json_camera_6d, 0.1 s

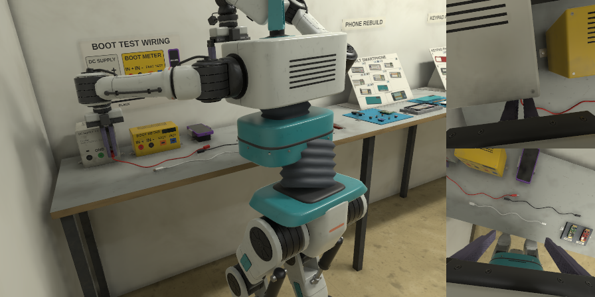R 31 -259 1071, 8 94 34, 85 -24 47, 128. L -428 18 1151, 8 94 35, 91 -21 36, 11. Base. Camera 424, -8 -94 -34
{"right": {"position": [0.031, -0.259, 1.071], "rotation": [-0.525, -0.251, 0.813, 0.848, -0.244, 0.471], "gripper": 0.128}, "left": {"position": [-0.428, 0.018, 1.151], "rotation": [-0.405, -0.286, 0.869, 0.911, -0.210, 0.355], "gripper": 0.011}, "base": [0.000, 0.000, 0.000]}

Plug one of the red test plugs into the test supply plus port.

{"right": {"position": [0.031, -0.259, 1.071], "rotation": [-0.525, -0.251, 0.814, 0.848, -0.244, 0.471], "gripper": 0.128}, "left": {"position": [-0.433, 0.014, 1.162], "rotation": [-0.406, -0.300, 0.863, 0.911, -0.206, 0.357], "gripper": 0.000}, "base": [0.000, 0.000, 0.000]}
